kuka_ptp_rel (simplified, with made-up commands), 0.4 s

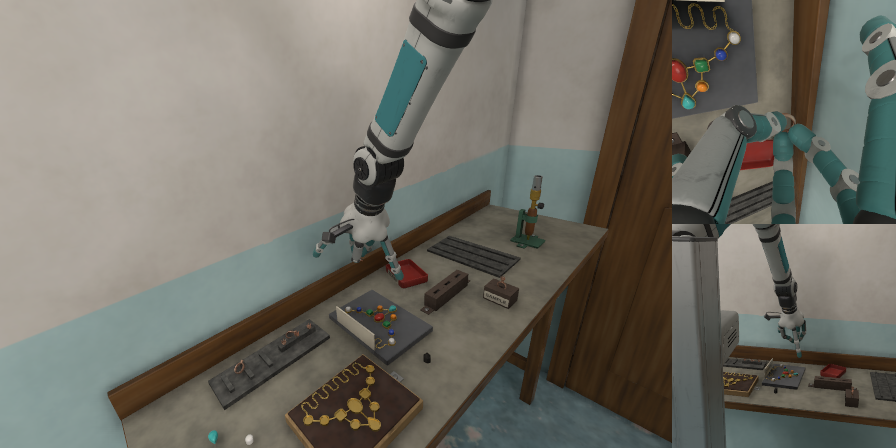R joints 18 54 89 -6 13 48, 714 -215 141, 39 -15 -91, 42 -85 32, 6, tips 0 -10 146, 90 -29 145, 8 9 146, -7 8 147, -100 -32 140. Torso joints 865. Base. Camera 274 262 501, 67 -63 -40, -71 -70 -9

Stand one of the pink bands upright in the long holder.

PTP_REL {A1 7.84, A2 -0.45, A3 1.37, A4 2.50, A5 0.97, A6 1.39}
GRIP(0.0)
